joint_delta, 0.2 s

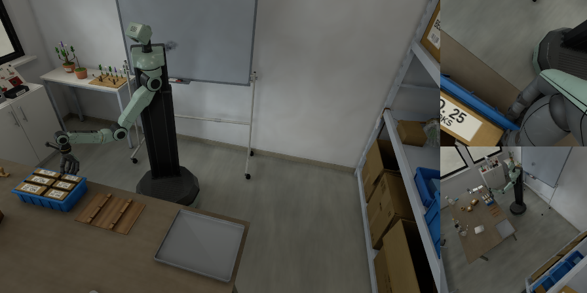R joints 64 39 73 3 -109 144, 399 -598 88, 59 -30 -75, -67 34 -66, 8, tips 19 36 149, 28 62 150, 6 65 149, -16 69 145. Torso joints 572. Base. Camera 1835 96 1334, -77 16 -62, 20 98 2

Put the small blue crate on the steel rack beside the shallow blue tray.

R530486527503490462492t503524492i499488495m500496499r500498499 B500500500
